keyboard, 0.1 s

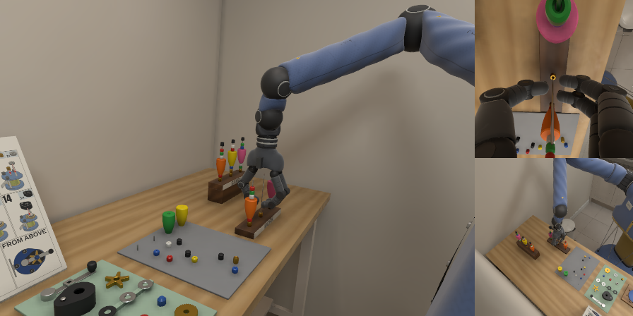R 97 335 865, 1 100 -1, 88 -1 -47, 14, tips 0 -20 159, 15 17 160, -15 16 160. Base. Camera 393, 2 22 97, 100 -7 0

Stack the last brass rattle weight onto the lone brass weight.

> r4 thumb 0 1 0
